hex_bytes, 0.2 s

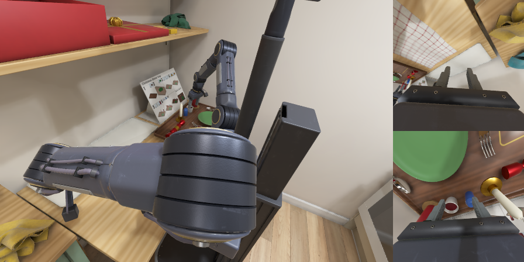R 43 614 1172, -11 99 12, -68 2 -73, 66. L -288 460 338, -25 83 49, -94 -7 -35, 40. Base. Camera 1472, 6 58 81, 99 -11 0

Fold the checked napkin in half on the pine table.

9D599B7D47CD8245E76627167678D387D8D893EA2E800800800
